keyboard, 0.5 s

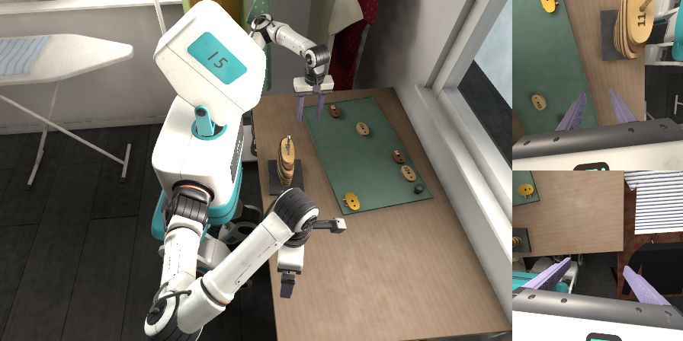R 61 774 295, 0 100 0, -13 0 -99, 128. L 179 900 914, 0 100 -1, -99 -1 -10, 56. Base. Camera 1866, -1 80 59, 100 2 0

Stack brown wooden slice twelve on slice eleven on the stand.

L> d67 f42 w85 q3 x3
